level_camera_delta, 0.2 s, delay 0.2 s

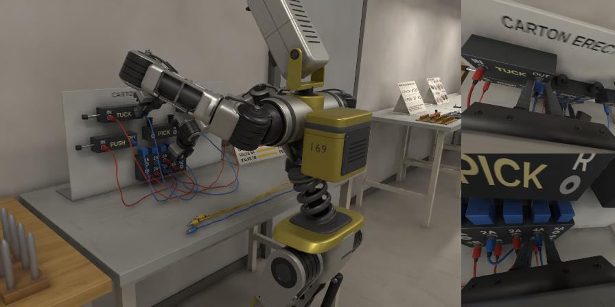R -208 425 1455, -35 67 65, 64 -34 69, 24. L -312 229 1344, -51 70 50, 70 0 72, 23. Base. Camera 526, 1 27 96, 100 -2 0

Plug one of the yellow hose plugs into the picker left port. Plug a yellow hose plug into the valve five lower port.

R516496482500500500500 L513494487500500500500 B500500500
